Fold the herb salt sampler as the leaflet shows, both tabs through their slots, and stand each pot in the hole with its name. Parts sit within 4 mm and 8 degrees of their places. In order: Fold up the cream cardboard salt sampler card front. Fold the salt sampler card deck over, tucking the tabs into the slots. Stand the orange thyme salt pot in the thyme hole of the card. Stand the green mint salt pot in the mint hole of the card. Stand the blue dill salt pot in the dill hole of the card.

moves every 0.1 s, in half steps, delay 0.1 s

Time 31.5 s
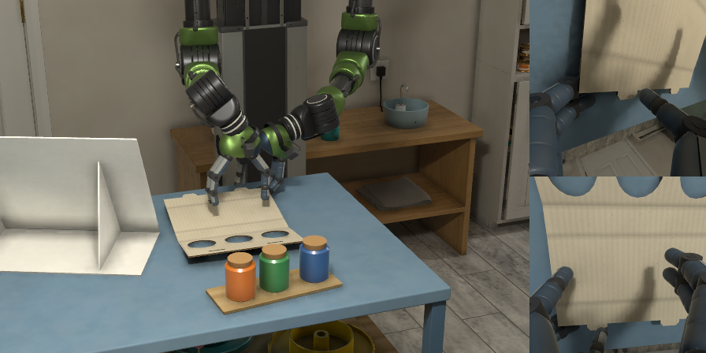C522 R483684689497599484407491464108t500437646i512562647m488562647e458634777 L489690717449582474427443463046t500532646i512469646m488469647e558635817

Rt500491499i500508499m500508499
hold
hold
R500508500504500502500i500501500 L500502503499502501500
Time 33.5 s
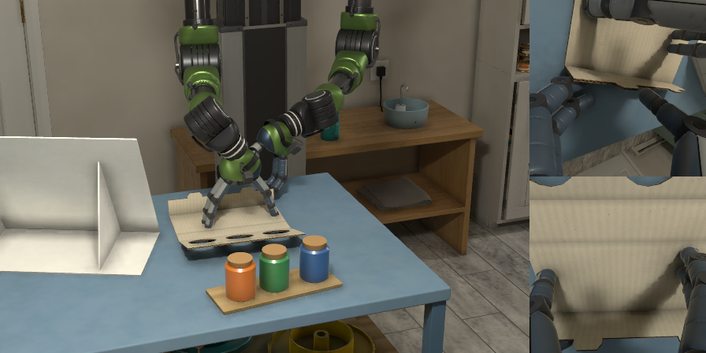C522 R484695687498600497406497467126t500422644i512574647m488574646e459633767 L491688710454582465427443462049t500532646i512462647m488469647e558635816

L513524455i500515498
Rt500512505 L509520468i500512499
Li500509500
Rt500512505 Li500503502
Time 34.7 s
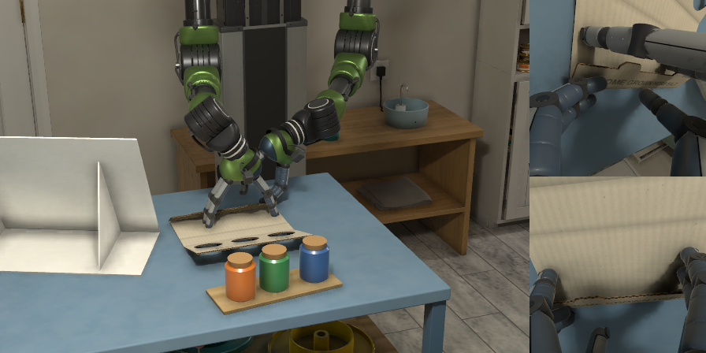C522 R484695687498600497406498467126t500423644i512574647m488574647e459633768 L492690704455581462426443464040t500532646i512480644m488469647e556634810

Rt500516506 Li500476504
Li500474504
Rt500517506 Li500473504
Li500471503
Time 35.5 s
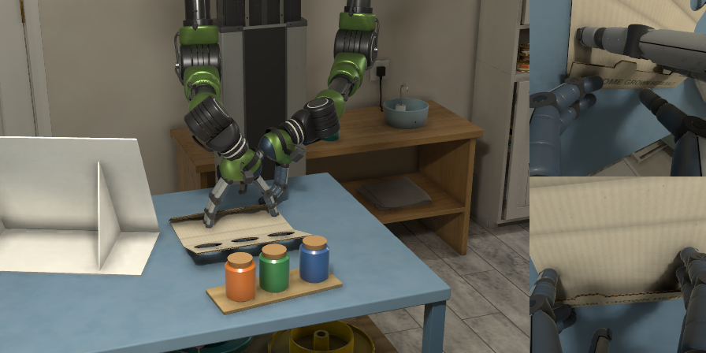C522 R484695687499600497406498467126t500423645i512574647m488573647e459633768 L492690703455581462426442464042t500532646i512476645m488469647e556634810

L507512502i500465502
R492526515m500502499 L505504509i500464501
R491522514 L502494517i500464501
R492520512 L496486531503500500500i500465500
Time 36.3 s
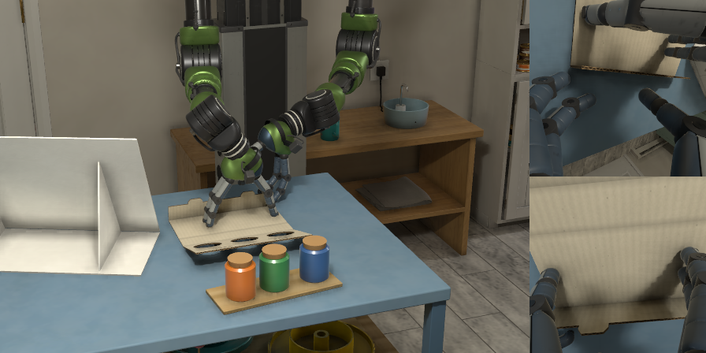C522 R484695687497600498406497467126t500425646i512574647m488575646e459633768 L491686710454581464426443464060t500532646i512440647m488469647e558635816

R494508505 L553486538497498497500i500527500
Rt500516505 L572480505493494495500i500524499
L573476474492494497500
Rt500513504 L551482467494496497500
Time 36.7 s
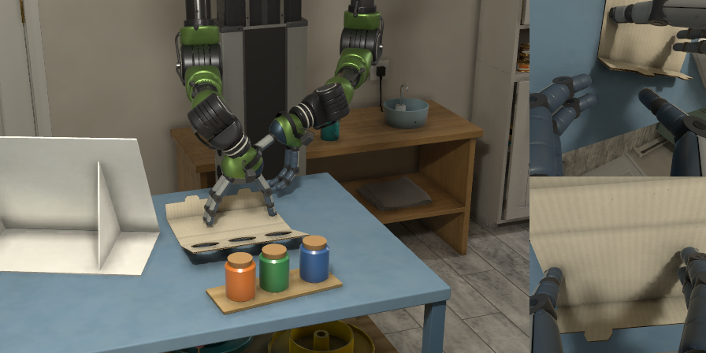C522 R484694687496600498406495466126t500428647i512574647m488574646e459633768 L501683714455581462427443464047t500532646i512467647m488469647e561635824

L528490477
Rt500512504
Rt500511504
hold
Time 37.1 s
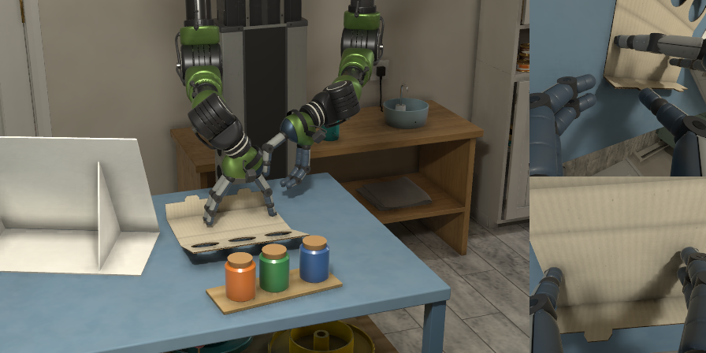C522 R484694687496600498406495465126t500428647i512574647m488574646e459633768 L504682711456581461426443464046t500532646i512468646m488469647e560635823

R494512505t500511503
Rt500510503 L501500499
L508496490497498500500
L512494484
Rt500509503 L512494484
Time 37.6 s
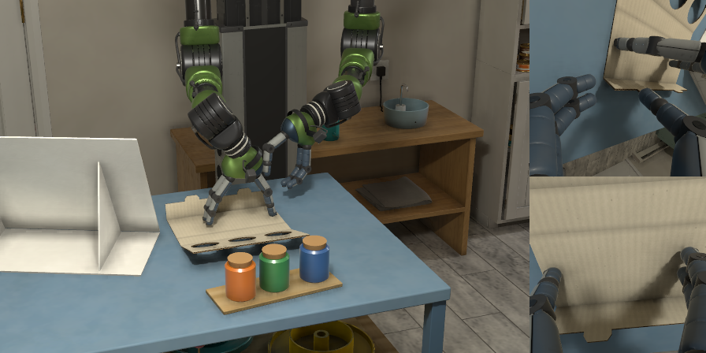C522 R484694687495600498406495466126t500427646i512574647m488574646e459633768 L505682710457581460426443464046t500532646i512468646m488469647e560635822

hold
Rt500508503
hold
Rt500508503
Rt500508503
R497510506 L497500503
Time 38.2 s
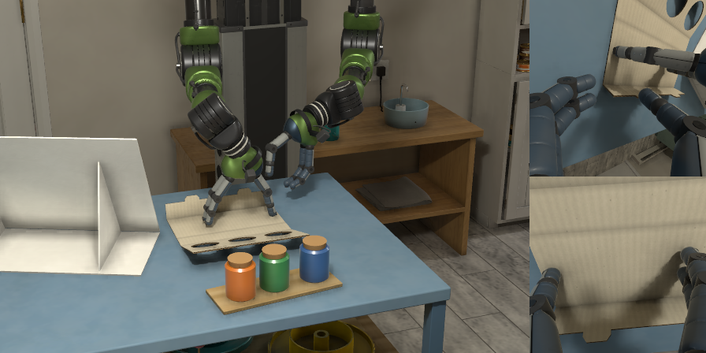C522 R484694687495600498406494466126t500426646i512574647m488574646e459633768 L506681708457581460427442464046t500532646i512468646m488469647e560635821

R497502506t500508503 L488504511503500500500
R497492503t500507503 L476512522506502503500
R499490493498494507500 L457520539510502505500
R502492482500490506500 L441528548512504508500
R504506480t500503501 L433528534512504508500
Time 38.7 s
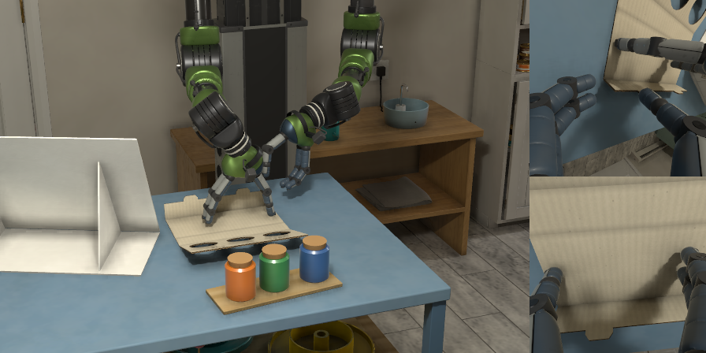C522 R484694687494600498407493465126t500429647i512574647m488574646e459633768 L503683711456581462427443463046t500532646i512468646m488469647e560635822

R503522486t500501500 L434524508511504506500
R502532493499498501500t500499499 L443518487507504505500
R500540497t500499499 L454512479
R501538501t500499500 L474502475500500500500
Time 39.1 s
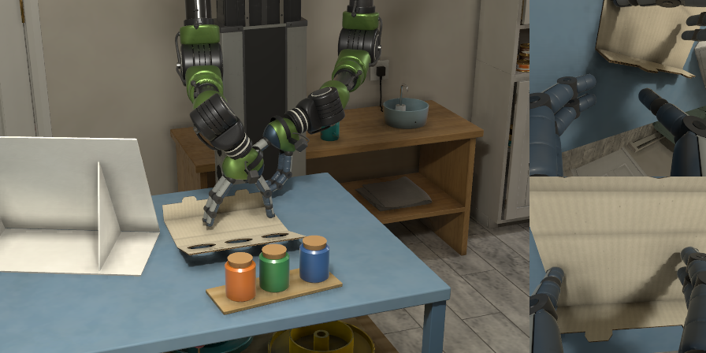C522 R484694684495600498408494461126t500428647i512574647m488574646e459631763 L491687714452582468428443461046t500532646i512468646m488469647e558635818

R501536504497502508500 L491494473497498497500
R504532507t500500501 L506488468493494495500
L513490464490492495500
R502528511 L515496460490492495500
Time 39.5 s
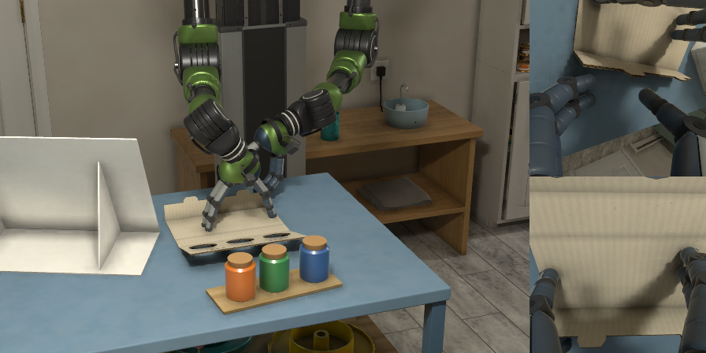C522 R484695684498600498408498460126t500423645i512574647m488574646e459631762 L489687710453582467428443461046t500532646i512468646m488469647e557635815

Rt500505502 L516506458492494497500
R499526511t500506502 L516514458494496497500
Rt500507503 L513524461
Rt500508503 L511528468i500500501
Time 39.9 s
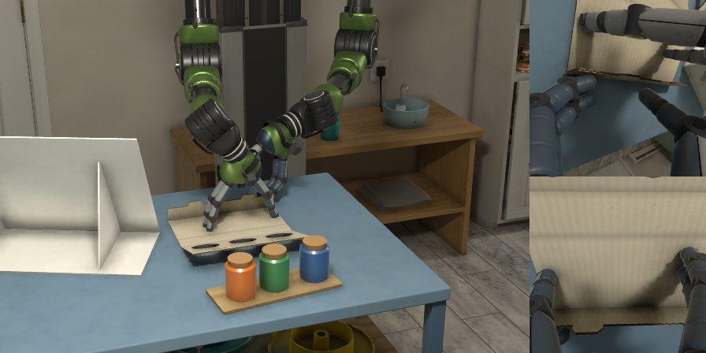C522 R484696684498600498408497461126t500422644i512574647m488574646e459631763 L491687704456581461428443461046t500532646i512469646m488469647e556634811

Rt500508504 L510526475
Rt500509504 L506520483
Rt500509504 Li500496502
Rt500510504 Li500494502
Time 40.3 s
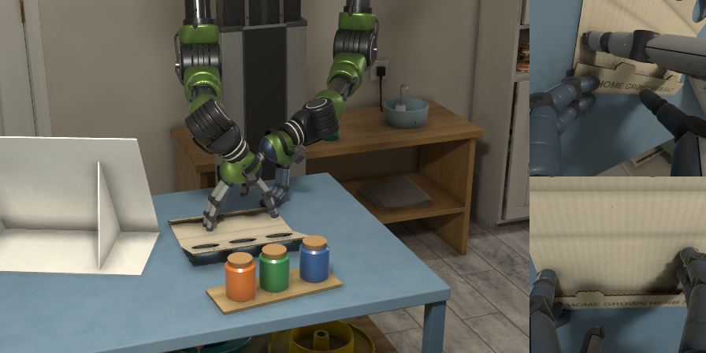C522 R484695684498600498408497461126t500422644i512574647m488574646e459631763 L493690701457581461428443461044t500532646i512474645m488469647e555634808

Li500493503
Rt500511504 Li500492503
Li500491503
Rt500512505 Li500490502
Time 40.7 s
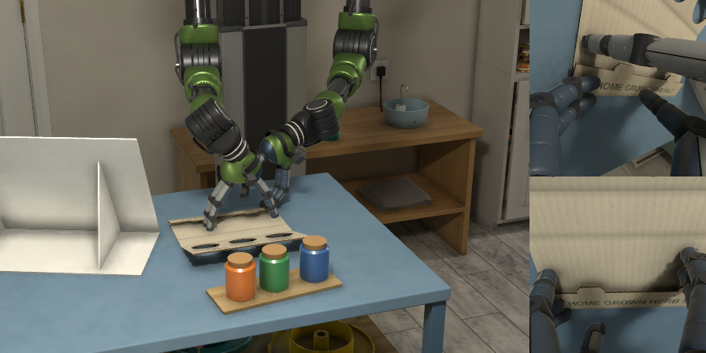C522 R484695684498600498408497461126t500423644i512574647m488574646e459631763 L493690700457581461428443461043t500532646i512473646m488470646e555634808

L501506499i500490502
Li500489502
Rt500513505 Li500488502
L500496506
R498522507t500514505 L497486514i500487501m500499500
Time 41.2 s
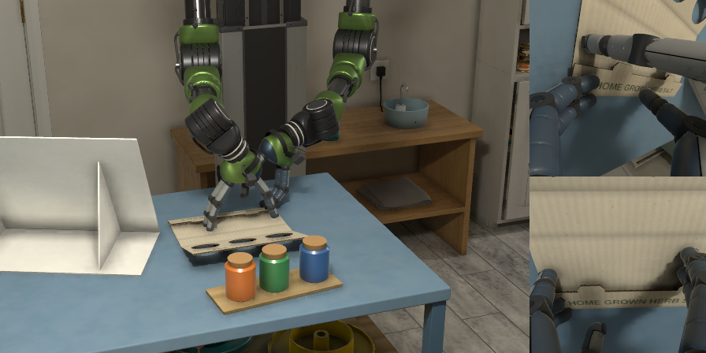C522 R484695684498600498408498461126t500423644i512574647m488574646e459631763 L492690700457581461428443461044t500532646i512472647m488469647e555634808

R498518507 L492476529501502501500i500487501
R500516506t500514506 L488474543503502503500i500487501
R498512504 L489482556506504503500
R498510504t500514505 L494492562507506505500
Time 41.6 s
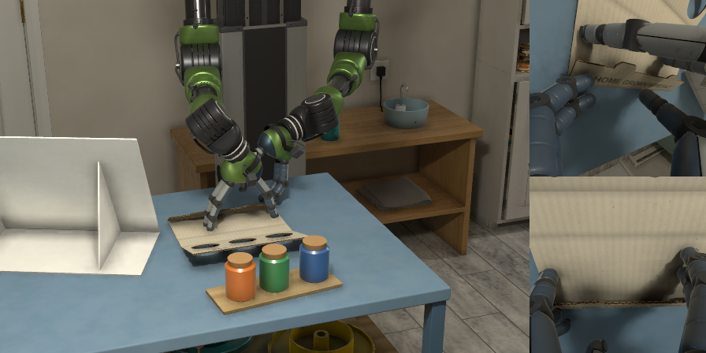C522 R485695684498600498408497461126t500424645i512574647m488574646e459631763 L491687705456581461428443461049t500532646i512463648m488469647e557635813

R497508503t500514505 L523492555504502502500i500504500
R497508503 L553486538497498500500i500508499
L572478505493494495500i500509499
L575474475490494495500
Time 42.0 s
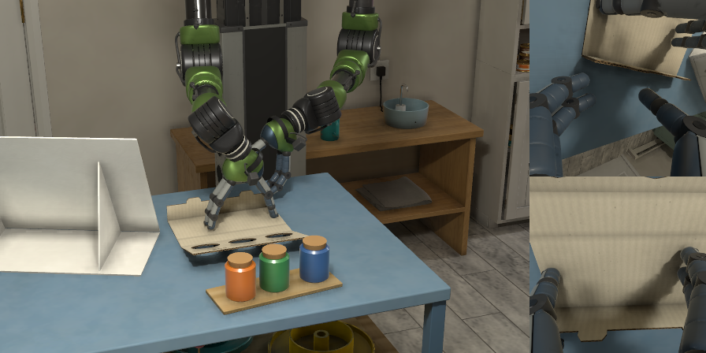C522 R485695684496600498408495461126t500425646i512574647m488574646e460631763 L496685712456581463428443461048t500532646i512465647m488468647e560635822

Rt500512504 L561478460493494495500
L544484462
L524490476
L510496488
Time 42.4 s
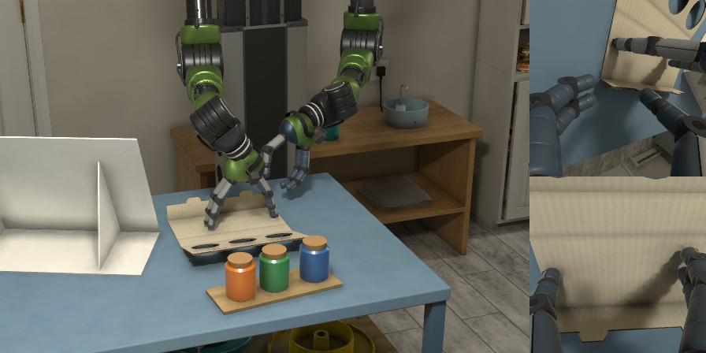C522 R485694684495600498408495461126t500426646i512574647m488574646e460631763 L505682707458581458428443461046t500532646i512468647m488468647e560635820

hold
Rt500512504
Rt500511504
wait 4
L497500500
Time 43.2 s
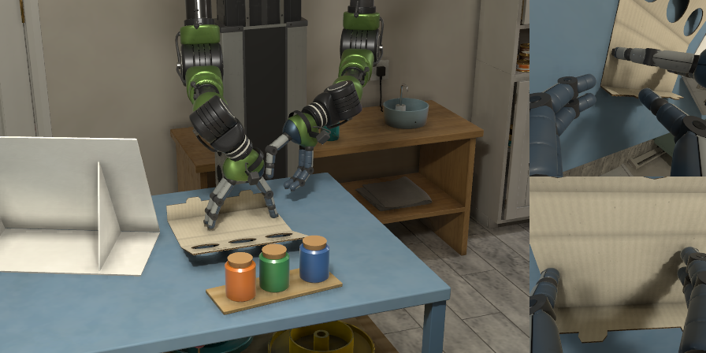C522 R485694684495600498408495461126t500425646i512574647m488574646e460631763 L506681706459581458428443461046t500532646i512468647m488468647e560635819

Rt500511503
hold
hold
Rt500511504
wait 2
R496498498494502505500
R497484494490502504500 L501500501
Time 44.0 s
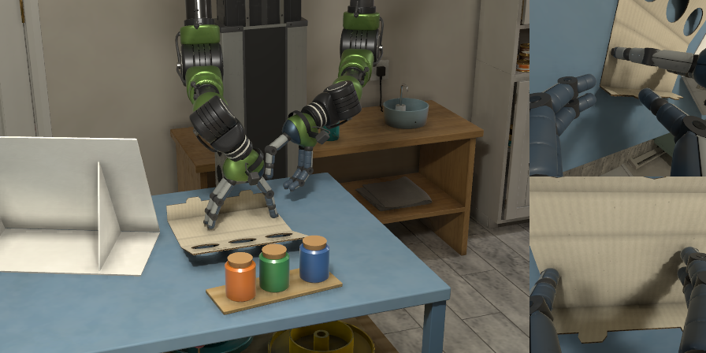C522 R485694684495600497408494461126t500425645i512574647m488574646e460631764 L506681705459581458428443461046t500532646i512468647m488468647e560635819

R501462489482500501500 L506500503500500494500
R505442482475500496500t500506503 L513500505502500490500
R511426471469498490500t500497499 L522502510505498479500
R516424458465496488500t500492497 L533502513507498469500
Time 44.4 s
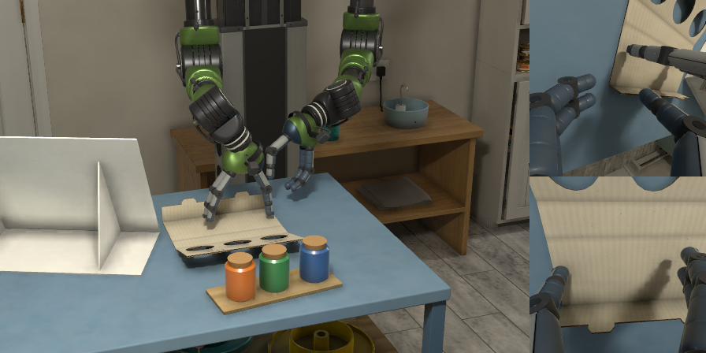C522 R485689681496599488408492462122t500435649i512574647m488574646e459632766 L507682705461582459426446461046t500532646i512468647m488468647e560635820

R526438433465494488500t500491496 L542504513509498462500
R535458408469492490500t500494498 L549504512510498458500
R542476389475492493500t500497499 L550506511512496457500
R545486380476492495500 L552504509512496457500
